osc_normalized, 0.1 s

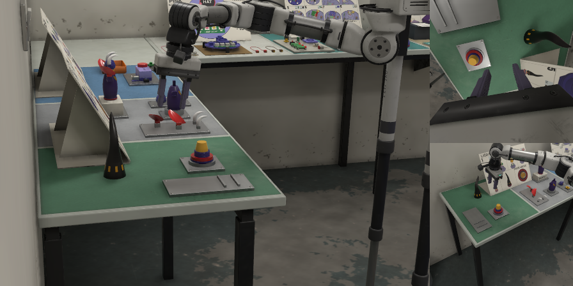R 865 142 976, 16 2 -99, 98 7 16, 48. Base. Camera 1117 1908 1455, -19 -93 -31, -98 20 1

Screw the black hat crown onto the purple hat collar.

[0.029, -0.002, 0.027, -0.024, 0.063, 0.157, 0.13, 0.000, 0.000, 0.000]
